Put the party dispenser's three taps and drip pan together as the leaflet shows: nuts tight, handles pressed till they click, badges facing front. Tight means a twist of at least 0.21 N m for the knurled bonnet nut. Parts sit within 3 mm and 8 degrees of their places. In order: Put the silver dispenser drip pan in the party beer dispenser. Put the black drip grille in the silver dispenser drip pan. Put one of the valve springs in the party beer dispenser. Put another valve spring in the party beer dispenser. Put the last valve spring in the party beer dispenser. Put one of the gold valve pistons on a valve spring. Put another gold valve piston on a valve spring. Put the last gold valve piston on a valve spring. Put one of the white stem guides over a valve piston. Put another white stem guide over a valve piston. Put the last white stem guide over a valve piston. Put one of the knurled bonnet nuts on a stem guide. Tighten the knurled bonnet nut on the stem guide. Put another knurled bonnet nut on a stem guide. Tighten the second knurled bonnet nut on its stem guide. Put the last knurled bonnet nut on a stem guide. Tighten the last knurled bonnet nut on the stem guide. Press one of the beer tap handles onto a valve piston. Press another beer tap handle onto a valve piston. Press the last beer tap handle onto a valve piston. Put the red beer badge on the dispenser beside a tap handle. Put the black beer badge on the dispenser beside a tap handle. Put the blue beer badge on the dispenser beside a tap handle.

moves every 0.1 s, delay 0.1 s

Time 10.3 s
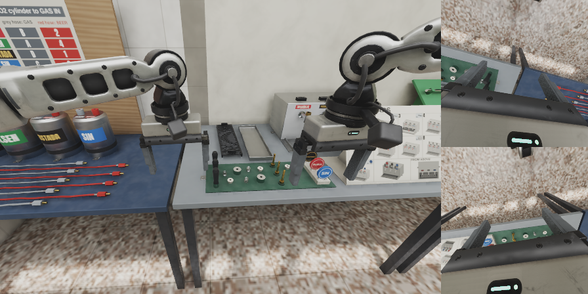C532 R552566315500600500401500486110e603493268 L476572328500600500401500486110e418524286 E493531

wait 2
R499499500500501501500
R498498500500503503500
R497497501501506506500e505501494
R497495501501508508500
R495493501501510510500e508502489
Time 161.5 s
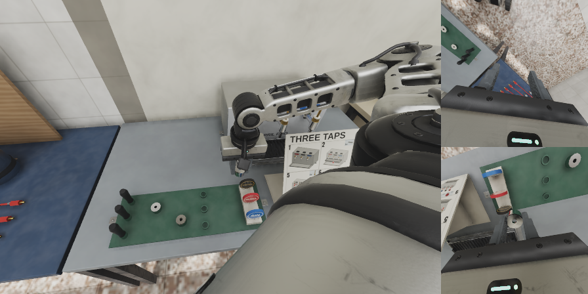C547 R516613325499600500401499486031e586540325 L394555222500600500426500432061e395527154 E458547

R534482536
R536483534
R538485532
R539487531e515496483
R541488530e513499483
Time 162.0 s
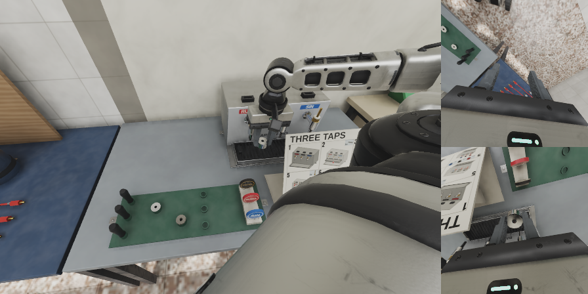C547 R535604344499600500401499486031e599534313 L394555222500600500426500432061e395527154 E458547

R543490528
R544491527
R544490527
R543490527
R543491528
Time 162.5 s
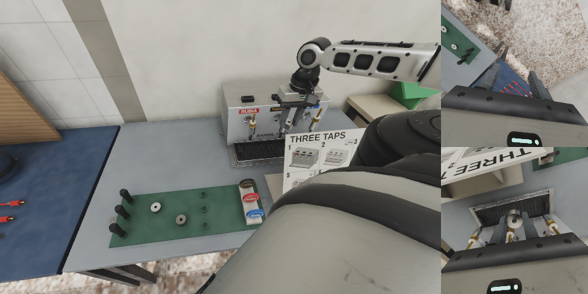C547 R558598360499600500401499486031e605532305 L394555222500600500426500432061e395527154 E458547

R543491527
R543490527
R542490526
R539491525
R531494520
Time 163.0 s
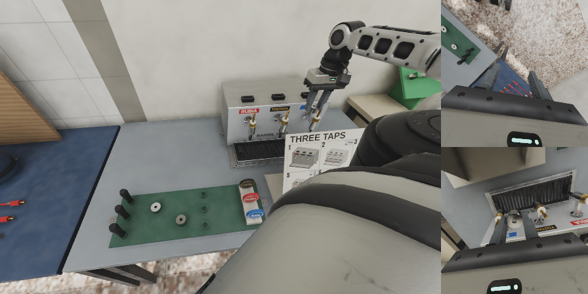C547 R581593375499600500401499486031e604532307 L394555222500600500426500432061e395527154 E458547

R522496514
R511497508
hold
R500500500
hold
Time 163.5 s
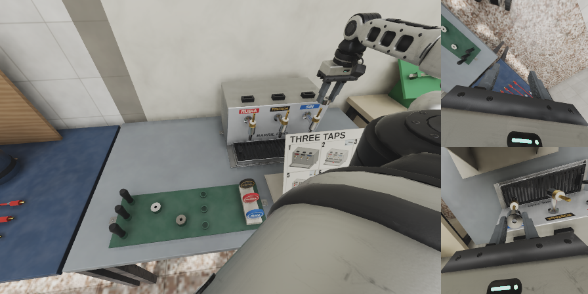C547 R591590382500600500401500486031e601533310 L394555222500600500426500432061e395527154 E458547

hold
hold
R500510500
R500519500
R500521501
R500520501
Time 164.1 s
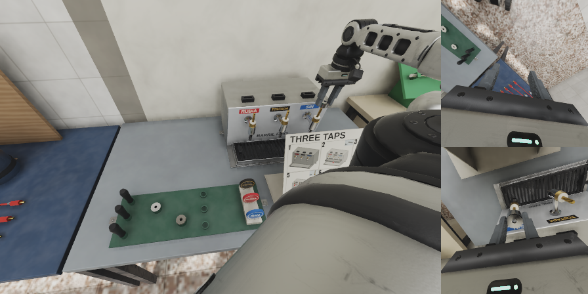C547 R591595382500600500401500486031e601533310 L394555222500600500426500432061e395527154 E458547

R500519500
R500517500
R500514500
R500510500500497500500
R500506500500480500500
